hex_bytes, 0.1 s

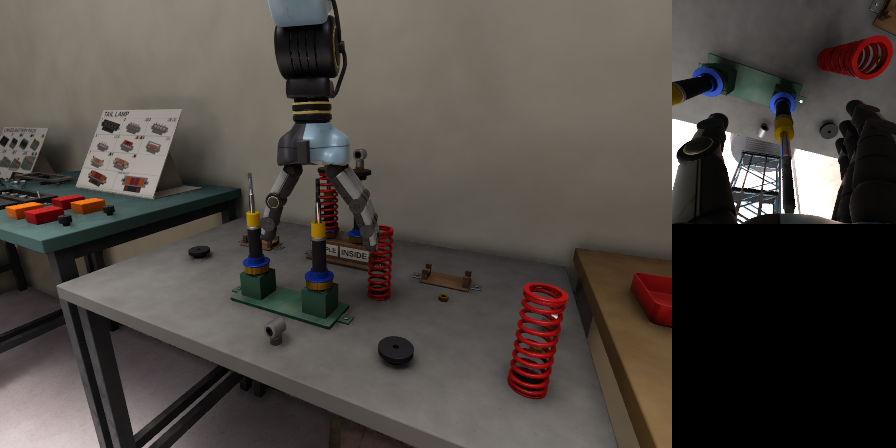R -31 185 550, 3 100 -1, 98 -3 -20, 152, tips 0 -90 177, 30 91 178, 0 89 178, -30 91 178. Camera 343, 0 30 95, 100 0 0

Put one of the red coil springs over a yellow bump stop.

8017FE7F18008008000008008277FC8007D98018007DB8008007D9800
